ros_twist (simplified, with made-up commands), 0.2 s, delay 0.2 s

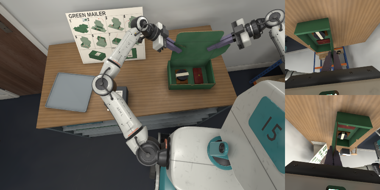R 586 -26 181, -8 76 -64, -99 -11 0, 3. L 565 132 179, 7 -76 -65, 100 10 0, 8. Base. Camera 46 234 819, 35 9 -93, 11 -99 -5

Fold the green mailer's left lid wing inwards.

right_twist: {linear: {x: 0.000, y: 0.000, z: 0.000}, angular: {x: 0.00, y: 0.00, z: 0.00}}
right_gripper: {position: 0.040}
left_twist: {linear: {x: 0.000, y: 0.000, z: 0.000}, angular: {x: 0.00, y: 0.00, z: 0.00}}
left_gripper: {position: 0.004}
cmd_vel: {linear: {x: 0.000, y: 0.000}, angular: {z: 0.00}}
